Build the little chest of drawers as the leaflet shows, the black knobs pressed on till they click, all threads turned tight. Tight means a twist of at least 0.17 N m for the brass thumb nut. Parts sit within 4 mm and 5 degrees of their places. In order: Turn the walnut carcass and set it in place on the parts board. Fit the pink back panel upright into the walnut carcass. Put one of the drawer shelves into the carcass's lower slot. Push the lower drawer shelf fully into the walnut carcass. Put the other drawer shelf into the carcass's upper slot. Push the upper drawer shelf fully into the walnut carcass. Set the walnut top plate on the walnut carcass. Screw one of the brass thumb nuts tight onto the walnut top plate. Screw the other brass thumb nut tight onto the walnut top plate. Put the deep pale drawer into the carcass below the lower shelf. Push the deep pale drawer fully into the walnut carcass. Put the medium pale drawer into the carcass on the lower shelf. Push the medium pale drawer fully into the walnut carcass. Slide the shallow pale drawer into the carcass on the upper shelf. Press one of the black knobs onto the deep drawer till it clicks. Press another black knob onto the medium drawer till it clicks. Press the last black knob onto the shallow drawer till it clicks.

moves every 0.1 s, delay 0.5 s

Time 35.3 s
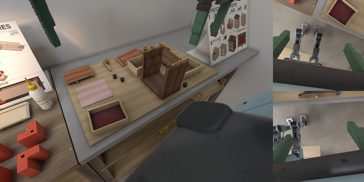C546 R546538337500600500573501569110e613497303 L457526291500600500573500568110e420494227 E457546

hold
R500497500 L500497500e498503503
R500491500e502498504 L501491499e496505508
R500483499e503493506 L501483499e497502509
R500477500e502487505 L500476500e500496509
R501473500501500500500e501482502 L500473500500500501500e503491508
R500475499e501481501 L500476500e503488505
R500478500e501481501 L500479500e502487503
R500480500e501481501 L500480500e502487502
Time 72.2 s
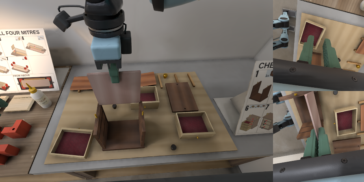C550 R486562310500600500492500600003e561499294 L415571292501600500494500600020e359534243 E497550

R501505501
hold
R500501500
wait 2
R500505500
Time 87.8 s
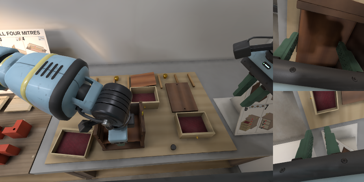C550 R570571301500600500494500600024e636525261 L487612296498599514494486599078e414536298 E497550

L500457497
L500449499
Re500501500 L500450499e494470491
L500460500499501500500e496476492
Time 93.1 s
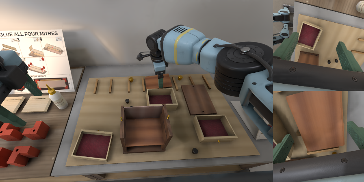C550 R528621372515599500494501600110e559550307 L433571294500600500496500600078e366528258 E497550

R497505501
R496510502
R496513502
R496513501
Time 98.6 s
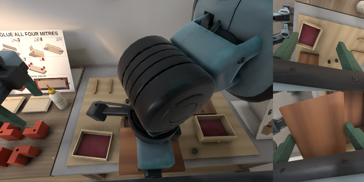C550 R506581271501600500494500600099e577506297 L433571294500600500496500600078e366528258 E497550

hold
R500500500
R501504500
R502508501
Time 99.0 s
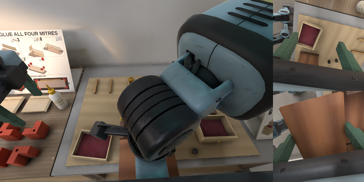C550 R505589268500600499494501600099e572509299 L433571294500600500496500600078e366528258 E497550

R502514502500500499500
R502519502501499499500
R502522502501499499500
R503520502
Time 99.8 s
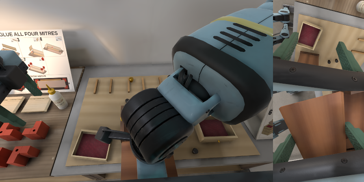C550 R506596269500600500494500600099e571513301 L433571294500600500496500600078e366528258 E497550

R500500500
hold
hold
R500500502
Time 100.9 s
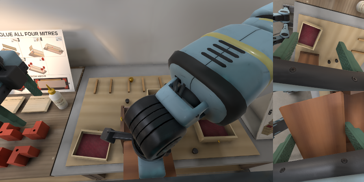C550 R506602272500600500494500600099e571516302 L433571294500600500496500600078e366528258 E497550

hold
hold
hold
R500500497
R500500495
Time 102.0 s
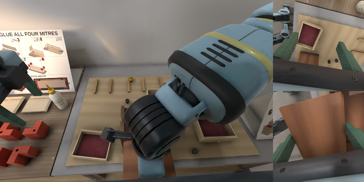C550 R506602271500600500494500600099e571516302 L433571294500600500496500600078e366528258 E497550

hold
R500500502
R500500504
R500500504
R500500504
R500500504
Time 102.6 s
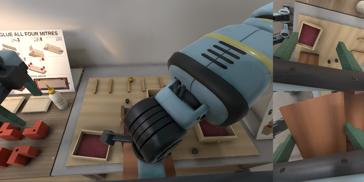C550 R506601270500600500494500600099e570516302 L433571294500600500496500600078e366528258 E497550

R500500504
hold
R500500501
hold
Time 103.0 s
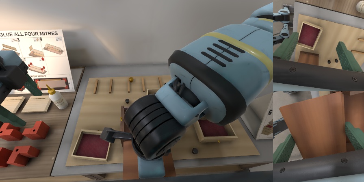C550 R506601271500600500494500600099e571516302 L433571294500600500496500600078e366528258 E497550

hold
R500500506
R500500513
R500500515
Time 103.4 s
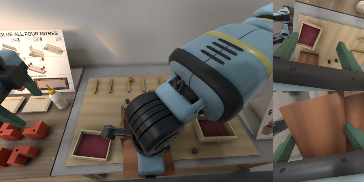C550 R506601273500600500494500600099e571517302 L433571294500600500496500600078e366528258 E497550

R500500514
R500500515
R500500514500501500510
R500500509500501500505
R500500503500500500500
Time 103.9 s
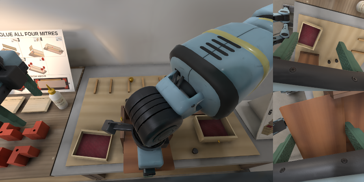C550 R506601276500600499494501600099e573517302 L433571294500600500496500600078e366528258 E497550

hold
hold
R500499500503500500500
R500497500506500500500
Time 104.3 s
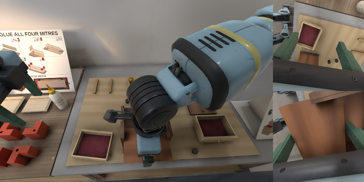C550 R506601282500600499495501600109e575519302 L433571294500600500496500600078e366528258 E497550

R500495500509500501500e492485495
R499494502510500501500
R499496507507500500500
R500498512502500500474
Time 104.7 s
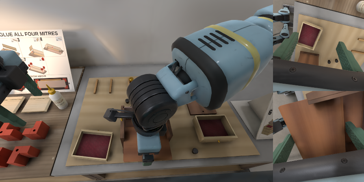C550 R506601282500600500494500600104e575519302 L433571294500600500496500600078e366528258 E497550

R500500513
R500500512
R500500511
R500501510
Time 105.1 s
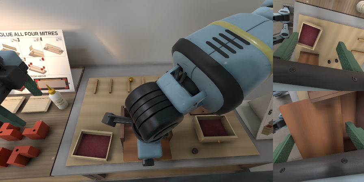C550 R506599283499599513494487599104e573513301 L433571294500600500495500600078e366528258 E497550

R500501509
R500500508
R500500507
R500500506
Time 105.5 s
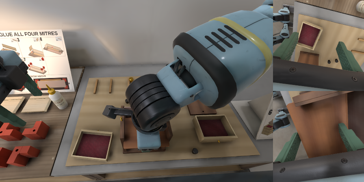C550 R505599289499599513494487599078e574514301 L433571294500600500496500600078e366528258 E497550

R499500504
hold
hold
R500500501
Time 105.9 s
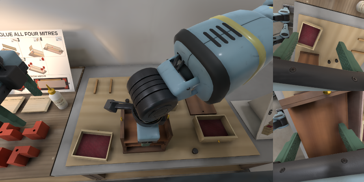C550 R505599292499599513494487599078e575515301 L433571294500600500496500600078e366528258 E497550

R500498500
R500486498
R500471496e505481491
R500460496e507476488
R500458498e509479488
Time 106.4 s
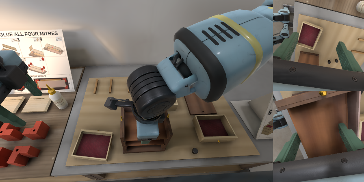C550 R505599293499599513494487599078e576515301 L433571294500600500496500600078e366528258 E497550

R500473499
hold
hold
hold
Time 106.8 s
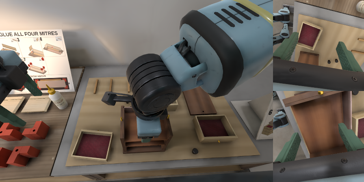C550 R505591292499599513494487599078e577511299 L433571294500600500496500600078e366528258 E497550

R500500500
B500497500
B500491500
B500485500
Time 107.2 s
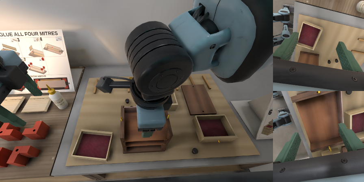C550 R505581292499599513494487599078e580505296 L433571294500600500496500600078e366528258 E497550

B500480500
B500475500
B500471500
B501468500
B501466500
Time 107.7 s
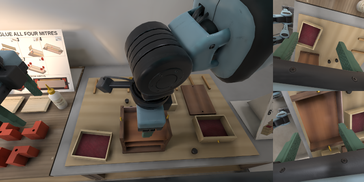C550 R506581292500599513494487599078e580506296 L433571294500600500496500600078e367528258 E497550

B500465500
B500465500
B500467500
B500469500
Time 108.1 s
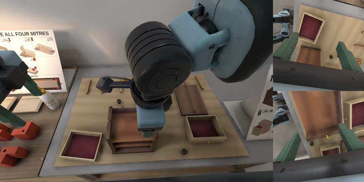C550 R505581292500599513494487599078e580506296 L433571294500600500496500600078e367528258 E497550

B501472500
B501477500
B500482500
B500487500
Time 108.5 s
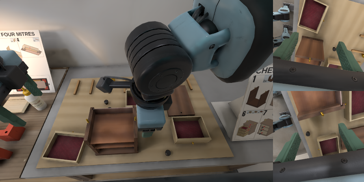C550 R505582292500599513494487599078e581506296 L433571294500600500496500600078e368528258 E497550

B500493500
hold
hold
hold
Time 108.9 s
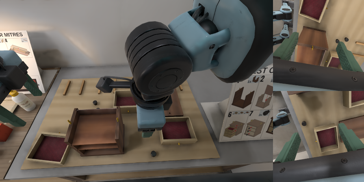C550 R505582292499599513494487599078e579506296 L433571294499600500495500600078e366528258 E497550

hold
hold
hold
hold
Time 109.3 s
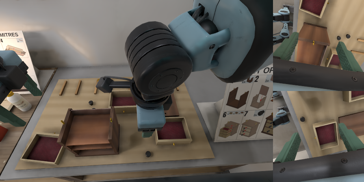C550 R505581292499599513494487599078e579506296 L433571294499600500495500600078e366528258 E497550

R504505506500500499472
R510512514
R517520525499500498500
R523526533499500497500
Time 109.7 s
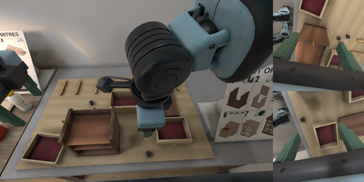C550 R505581292499599513494487599078e579506296 L433571294500600500496500600078e366528258 E497550

R525529537499500497500
R526530538499501497500e516519503
R526530538499501497500e513516502
R525529537500500497500
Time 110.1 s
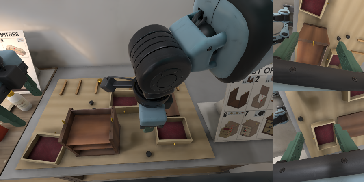C550 R507584295500599513494487599055e581507297 L433571294500600500496500600078e366528258 E497550

R525529537500500497500
R526530538499500497500
R526529537499500497500
R524528535500500497500
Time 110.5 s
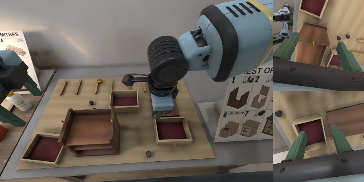C550 R517596310505599511494490599050e588517299 L433571294500600500496500600078e366528258 E497550

R519521527500500498500e499513503
R512514518e498507502
R505506509501500499500
hold
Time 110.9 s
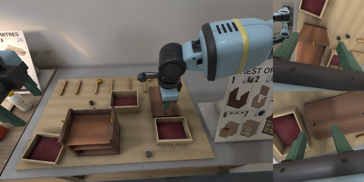C550 R528609327509599509494492599050e592526300 L433571294500600500496500600078e366528258 E497550

R500500500
hold
hold
R499503500
